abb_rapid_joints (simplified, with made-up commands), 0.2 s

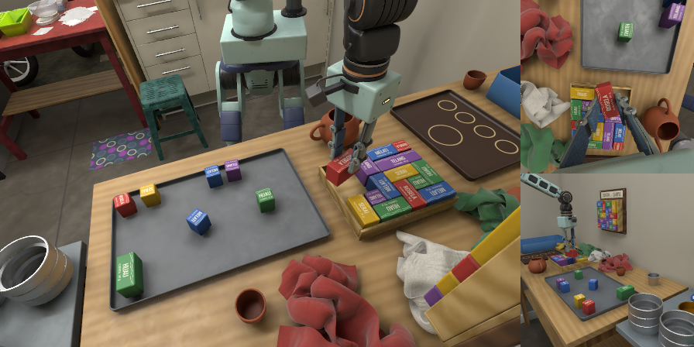R joints -23 42 -5 77 4 61 68, 587 196 937, 1 0 -100, -78 -62 0, 34. Torso joints 335. Camera 982 67 1352, -65 -7 -75, -2 100 -8
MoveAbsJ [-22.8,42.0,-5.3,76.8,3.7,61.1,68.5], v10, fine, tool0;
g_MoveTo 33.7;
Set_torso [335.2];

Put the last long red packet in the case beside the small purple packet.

MoveAbsJ [-24.8,43.4,-7.0,74.9,5.6,61.6,77.2], v80, fine, tool0;
g_MoveTo 30.1;
